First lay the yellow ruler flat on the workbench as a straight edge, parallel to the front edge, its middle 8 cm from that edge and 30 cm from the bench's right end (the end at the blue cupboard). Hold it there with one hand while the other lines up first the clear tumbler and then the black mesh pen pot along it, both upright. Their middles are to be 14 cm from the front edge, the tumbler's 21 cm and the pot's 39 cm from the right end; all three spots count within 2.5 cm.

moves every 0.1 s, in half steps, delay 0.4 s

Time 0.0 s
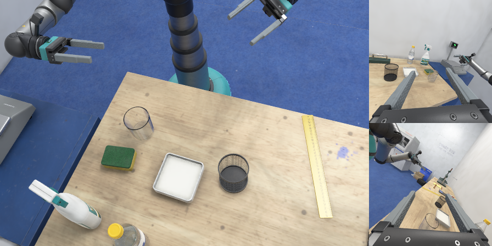C561 R419672402598507483488456411080e370686476 L518670408422507437440461570080e547707496

hold
L506506492
L513514479501500499500
L513514479e500508477
L506506489501498499500e483520469
Le472528463
L500500500e469528460
L501500499500500500476e469524458
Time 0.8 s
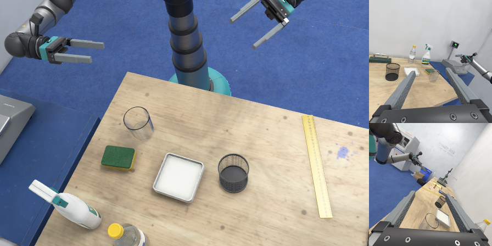C561 R420672402598507483488456411080e370686476 L520672405422507437440460570080e548707493

L513514482504498496500e489512460
L530534453513492487500e518494467
L540546435520488480500
L542548432523486477500
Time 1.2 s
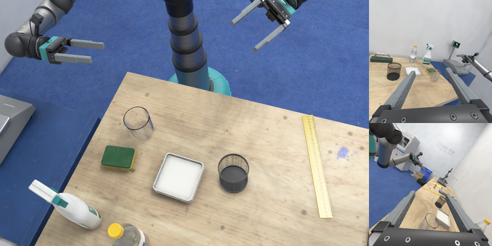C561 R420672402598507484488456411080e370686476 L520672404423508437439460569080e541713485

L544550434525484477500
L544550434524484476500
L545550435524484476500
L545550435524482476500
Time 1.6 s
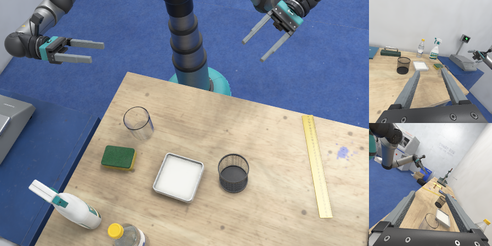C561 R419672402598507483488456411080e370686476 L528681392429525434430460559056e548710478

L545548435524482476500
L545548435524484476500
L545548435524484476500
L544548436524484476500
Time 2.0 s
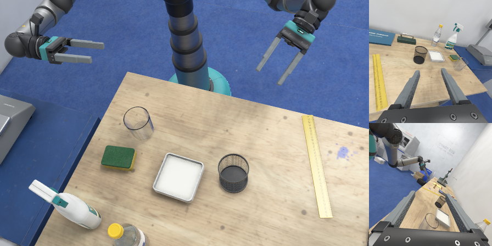C561 R419672402598507483488456411080e370686476 L537692378443548433418464543056e558702471

L545548438523484477500
L545548438524484479500
L545546438524484476500e511444432
L547546439524484476500e499450425
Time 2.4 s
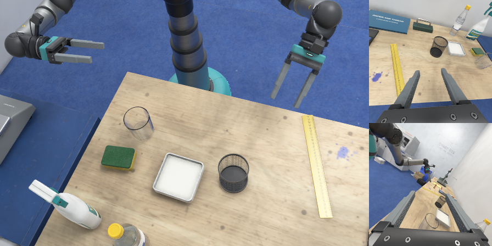C561 R420672402598507483488456411080e370686476 L547702365461569439408472528056e566692461

L545544441523484477500e487456425
L542540446521484479500e477464426
L540540452518486482500e466476429
L535556456516490484500e455492438
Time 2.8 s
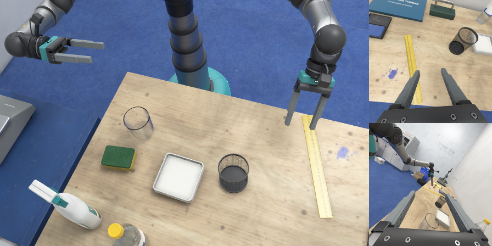C561 R419672402598507483488456411080e370686476 L556712352480584450402484513056e568681446

L525568463510492487500
L511560475504496493500
L500542489
L497522497
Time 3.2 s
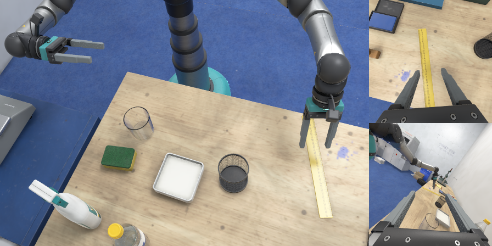C561 R419672402598507483488456411080e370686476 L565722341496592462400497502056e561675431

hold
hold
hold
hold
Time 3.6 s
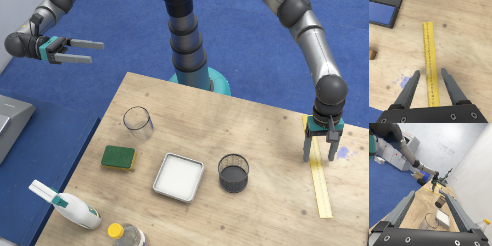C561 R419672402598507483488456411080e370686476 L567732338500593464400500500056e556677427

hold
L497504500
L497510500
L497512500
L497512500
L497512500
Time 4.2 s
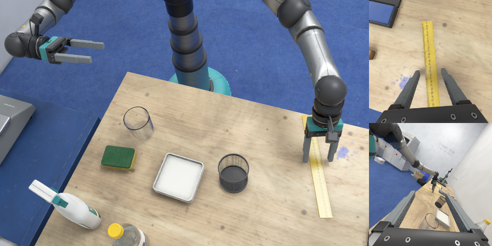C561 R419672402598507484488456411080e370686476 L567732338500593464400500501056e556677427

L499512499
L500512500
L500500500
hold
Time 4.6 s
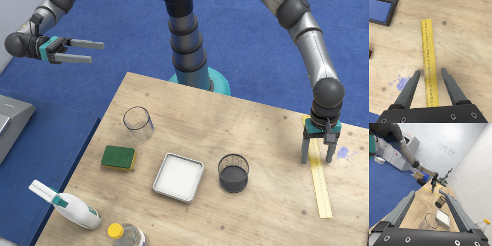C561 R419672402598507484488456411080e370686476 L566735338500593464400500501056e556678427

hold
hold
hold
hold
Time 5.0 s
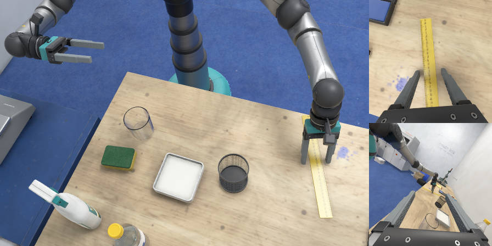C561 R420672401598507484488456411080e370686476 L566735338500593464400500501056e556678427

hold
L500500500500502500460
L500500500500502500460
L500500500500500500460
L501500499501500499460
L501500499501500499462
L500500500
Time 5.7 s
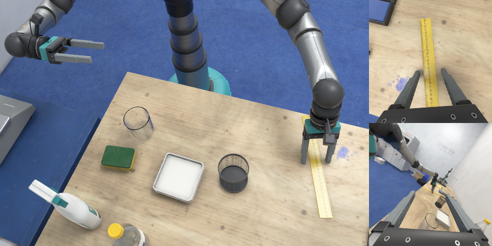C561 R419672402598507484488456411080e370686476 L566735338499593464400500502047e556678427

L500498500
L500488500
L500476500
L500468500
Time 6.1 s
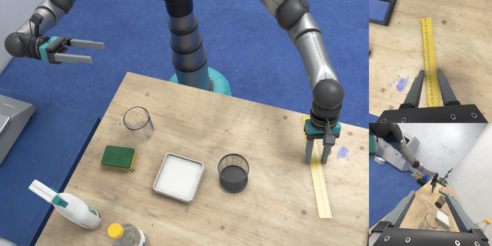C561 R419672402598507484488456411080e370686476 L566735338500593464400500501033e555678426

L500468500
L500472500
L500480500
L500488500
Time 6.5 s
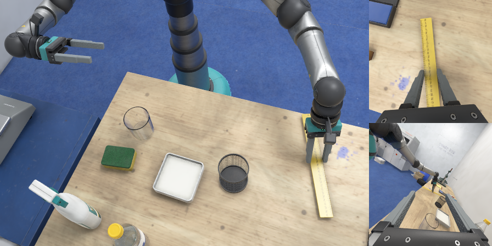C561 R419672402598507484488456411080e370686476 L566731338500593464400500501033e556677426

hold
hold
hold
L487488507500502500500
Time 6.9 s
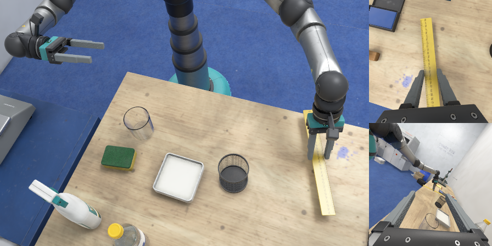C561 R419672402598507484488456411080e370686476 L566726338500593465400500501033e557675426

L473476516500504500500
L459460524500514500500
L449452528501526501500
L448450530501534501500
L451454530501538501500
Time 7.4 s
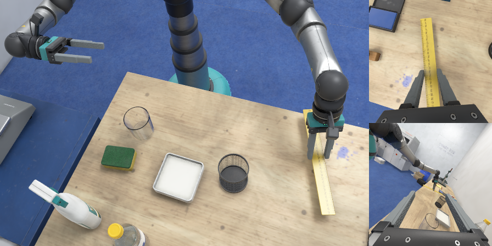C561 R420672401598507484488456411080e370686476 L564724339500593464400500502033e559675428

L451458530501538501500e511490508
L449462528501538501500e507494507
L448466530501538501500e506494506
R503502500 L446468531500538500500
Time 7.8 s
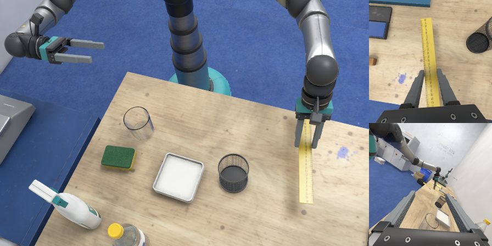C561 R419672402598507484488456411080e370686476 L554714345493593465402501522033e564671432

R511514500501502501500 L445474533500538500500
R520528500506506503460 L443480534501536501500
R525536497513514507460 L442484535501536501500
R527540496518520510460 L442488535500538500500
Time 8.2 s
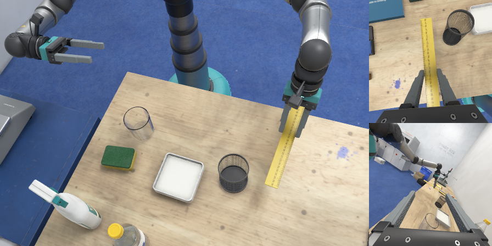C561 R420672402598507484488456411080e370686476 L543706351483593469412500548033e566670434

R527542496520524511460 L441492537500538500500
R525542497521526513460 L441496537501536501500
R525542497523526514460 L441502537501536501500
R524542496523526514460 L442508535501538501500e484520490
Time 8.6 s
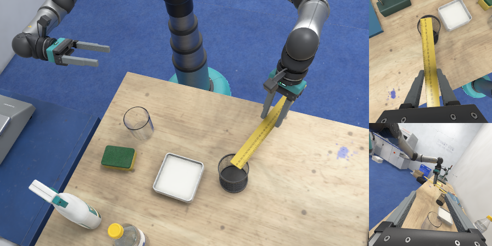C561 R424678401597512477484461409066e370689481 L531702358475593474429500570033e566669434

R524542496521526513466 L442512535501538501500
R525542497523526511500 L443516534500536500500
R524542499523526511500 L445522535500536500500
R524540499521526513500 L448526535500538500500
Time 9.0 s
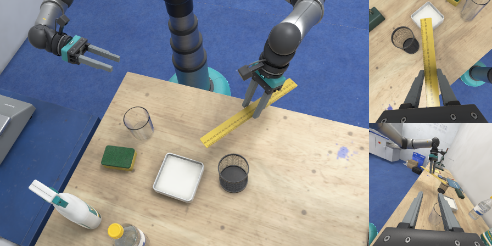C561 R430687400589527463470474408030e367689488 L518702366469593482451500587033e564672432

R524540499523526514500 L451532533501538501500
R524542499524526513500 L452536531501536501500
R524542499523526511500 L453540530500536500500
R523542500521526513500 L458542528500536500500
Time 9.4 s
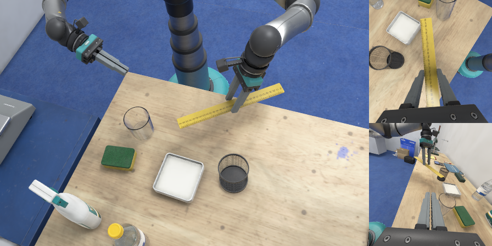C561 R435696400577541452454485412000e364686490 L506706374465593492477500597033e561676431

R523542500523526514500 L459544527500536500500
R523542500524528513500 L459548527500536500500
R521542501524528513500 L455556528500534500500
R521542501521526513500 L453560530500528500500
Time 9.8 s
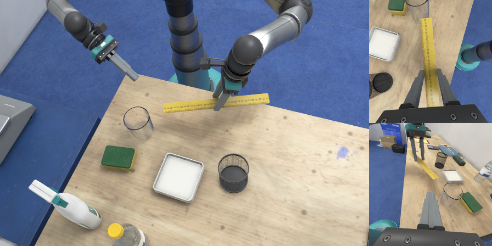C561 R440705400563557447439493421000e366687486 L495714380464593502504500600033e556681429

R521542501521526513500 L466556523501518501500
R521544501523526514500 L483548511
R521550499521524513500 L494536506
R520556494518522510500 L499522501e497514508
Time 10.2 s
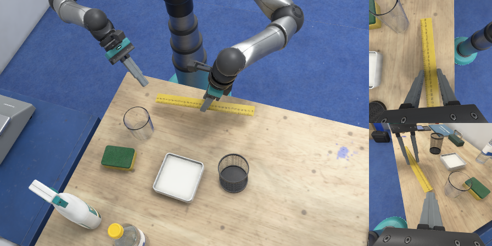C561 R445714400546571447425499434000e373692477 L486725386466593511530500595033e550687428

R514550494511514506500 L500510500
R508538494
R504522496
hold
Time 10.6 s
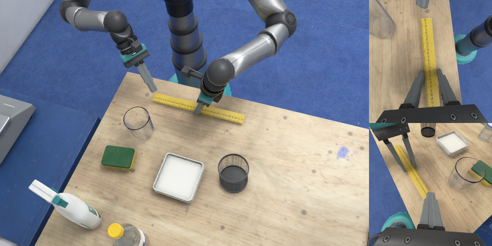C561 R450725400529583452414500448000e383696469 L482734389466593513535499594033e549690429

hold
hold
R499504501
R501512504
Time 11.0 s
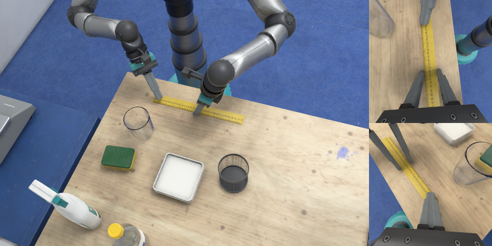C561 R451731399526585454412500452000e386698469 L482734389466593513535500594033e548690429

R503516506
R500516503
R500512500
R500510500
hold
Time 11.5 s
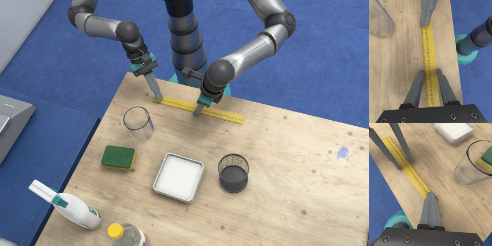C561 R452733400526585453412500452000e386699470 L482734389466593513535500594033e548690429

hold
L500500500500500500500
R500510500
hold
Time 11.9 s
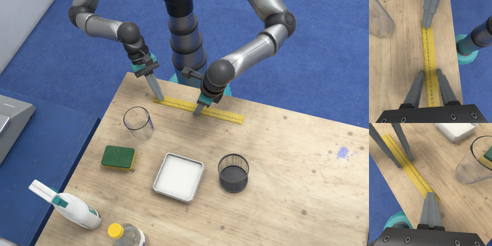C561 R452734400526584453412500452000e386699471 L482734389466593513535500594033e548690429

hold
L499500499500500500515
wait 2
L501500499
R500508500 L501496499
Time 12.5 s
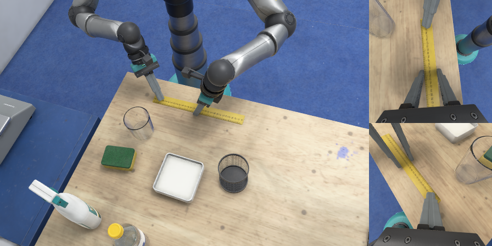C561 R452734400526584453412500452000e386699471 L482734389466593512535500594034e549690429

L501482499501500499500
L497462497501496499500
L490444493501486499500
L483434489501476499500
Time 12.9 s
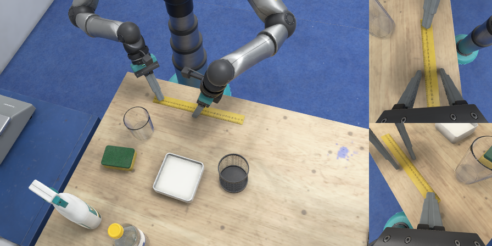C561 R452734400526584453412500452000e386699471 L482734389466593512535500594048e549690429

L475434483503468500500
L469440477503466500486
L465444476503464500500e479476467
L462448473501464499500e479468465
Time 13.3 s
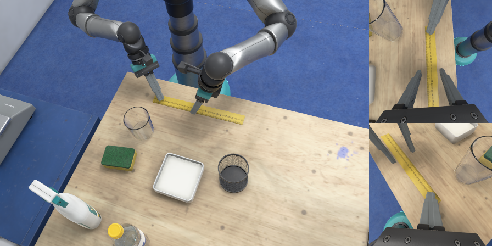C561 R452734400526584453412500452000e386699470 L480723387466593510525499597048e547688426

L458458469501464499500e469474466
L449470466503464500500e460476466
L443484463503464500500e456484470
L442494462501464501500e448492473
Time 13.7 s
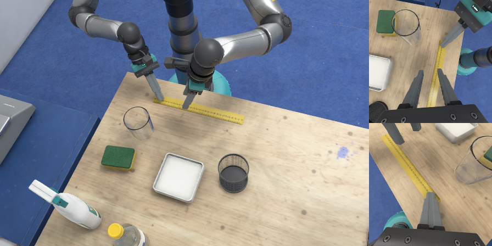C561 R452734400526584453412500452000e386699470 L473711382465594502499497600034e543683419

L441500460501464501500
L442504459500466500500
L443508460500468500500
L448510465500472500500
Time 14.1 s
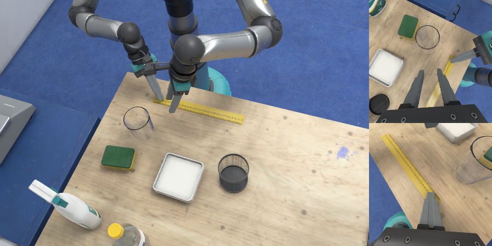C561 R452734400526584453412500452000e386699470 L461706375465594495473495596034e533679412

L459508473500482500500
L470506482500492500500
hold
hold
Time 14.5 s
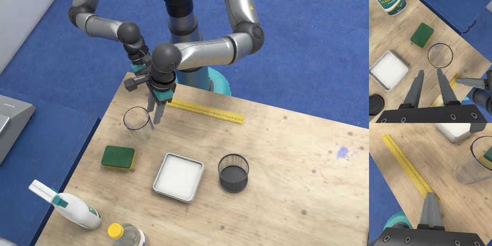C561 R452734400526584453412500452000e386699470 L449708367468594488451494587034e520679409

L501500499
hold
L499506499
L493522499
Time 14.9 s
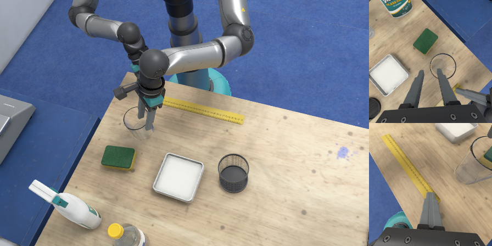C561 R452734400526584453412500452000e386699470 L446708364468594487448494585034e516678408

L487538496
L483546494
L484546493
L487536496497500500500
L493522496
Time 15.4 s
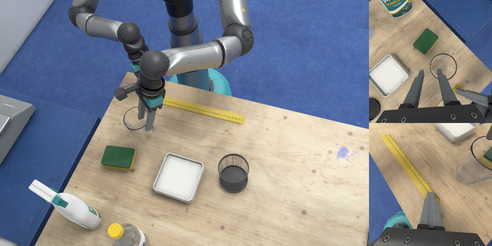C561 R452734400526584453412500452000e386699470 L445712364468594487448494585034e515680408

L496510499
hold
L500500500
L501500499501500501466
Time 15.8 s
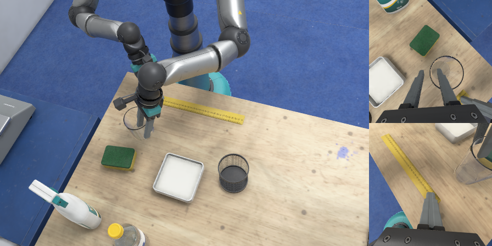C561 R452734400526584453412500452000e386699470 L442720363469594486448495585034e513682410

hold
L500500500500500500500
L500500500
hold
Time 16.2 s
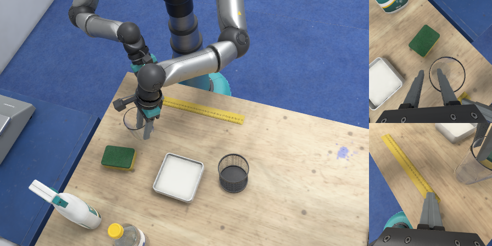C561 R452734400526584453412500452000e386699470 L441721363468594486448495585033e513682410

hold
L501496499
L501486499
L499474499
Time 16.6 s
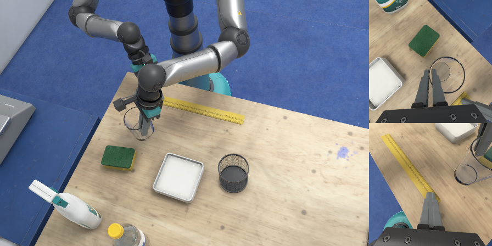C561 R452734400526584453412500452000e386699470 L441721363468594486448495585006e513682410

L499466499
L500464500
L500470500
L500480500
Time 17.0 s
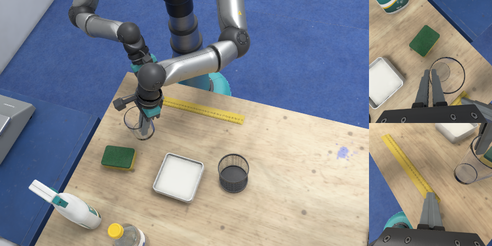C561 R452734400526584453412500452000e386699470 L442718363468594486448495585006e513681409

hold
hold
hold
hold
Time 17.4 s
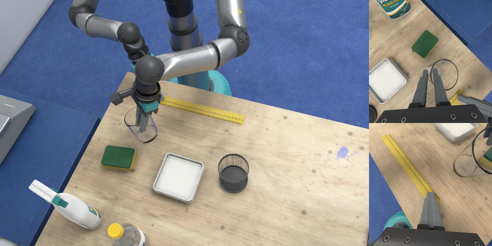C561 R452734400526584453412500452000e386699470 L442712363468594486448495585014e513679408

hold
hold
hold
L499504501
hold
